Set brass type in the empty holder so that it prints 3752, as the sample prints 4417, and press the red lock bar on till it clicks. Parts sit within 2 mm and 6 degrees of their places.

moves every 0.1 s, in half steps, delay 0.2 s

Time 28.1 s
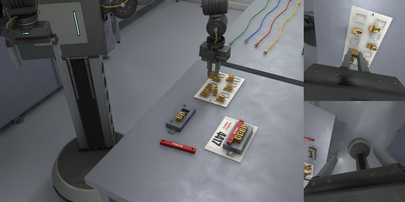C538 R412617447500600500400500495110e355538482 L552674511500600500585500447019e551567559

L436498410e516528409
L434498408500502500500e504514397
L436498408e489494391
L438500411e475480390
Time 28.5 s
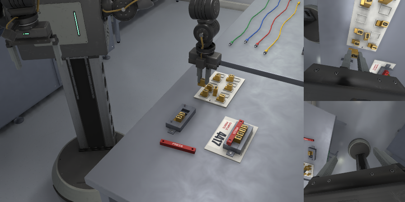C538 R412617447500600500400500495110e355538482 L539673492500600501585500447019e554573539

L439504415e467474397
L446510427e467484409
L458516442e471494426
L477520466e485502456
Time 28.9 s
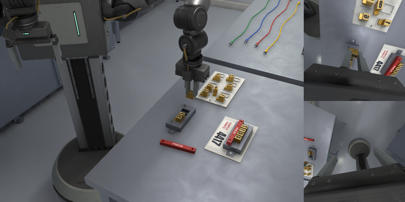C538 R412617446500600500400500495110e355538482 L525674473501600501585500447019e548569517

L493518486e496506481
L500512498e503506497
L500508500e502504498
Le500502498
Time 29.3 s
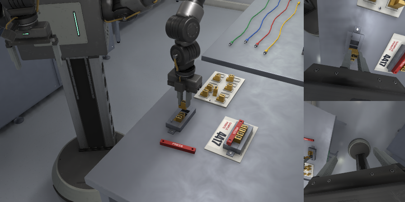C538 R412617446500600500400500495110e355538482 L522678469500600501585500447019e546570511

hold
hold
hold
hold
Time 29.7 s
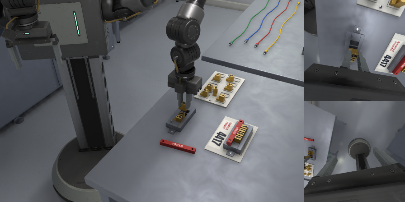C538 R412617446500600500400500495110e355538482 L521679469500600501585500447019e546570510

L500510500
L500520500498500500500
L500524500
L500522500
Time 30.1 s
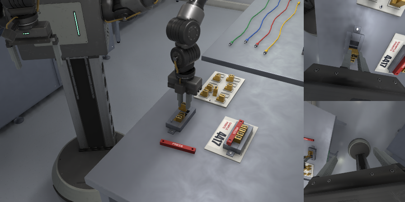C538 R412617447500600500400500495110e355538482 L521681469500600500585500447019e546571509

L500518500
L498514500
L498514500
L500518500
